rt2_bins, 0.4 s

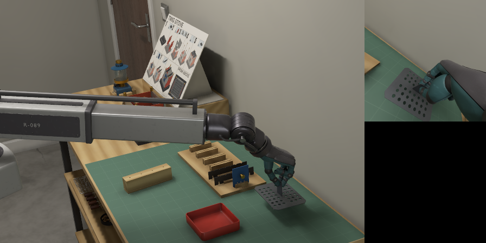R 668 -589 92, 0 0 -100, 90 -43 0, 0, tips 15 41 121, 23 53 121, 7 54 122, -8 28 67, -17 30 59. Base. Camera -549 -1551 964, 61 68 -39, 71 -69 -9

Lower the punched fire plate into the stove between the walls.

0 141 198 167 128 128 128 255 128 128 128 128 128 128 128 127 127 128 128 127 128 129 127 128 128 128
